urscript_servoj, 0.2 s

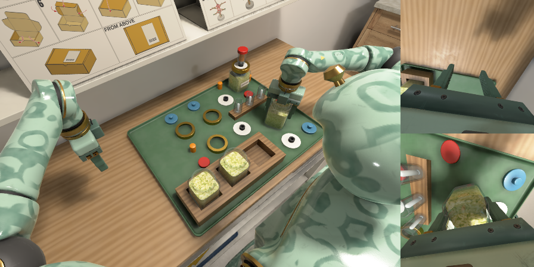R joints 106 66 -93 123 -122 109 -95, 422 -291 66, 0 1 -100, -90 -44 0, 76. L joints 132 47 -114 84 -106 112 -94, 552 318 179, 0 1 -100, 100 -1 0, 60. Torso joints 264. Base. Camera 135 260 662, 51 -34 -79, -59 -80 -4
servoj([1.8457, 1.1588, -1.6286, 2.1468, -2.1378, 1.9021, -1.6513]) # right
rq_move(79) # right
servoj([2.2956, 0.8121, -1.9969, 1.4604, -1.8560, 1.9482, -1.6379]) # left
rq_move(116) # left
set_torso([0.264])
set_base([0.000, 0.000, 0.0000])

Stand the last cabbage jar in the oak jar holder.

servoj([1.9000, 1.0929, -1.5855, 2.1490, -2.1063, 1.9827, -1.5727]) # right
rq_move(102) # right
servoj([2.2957, 0.8138, -1.9970, 1.4618, -1.8561, 1.9476, -1.6378]) # left
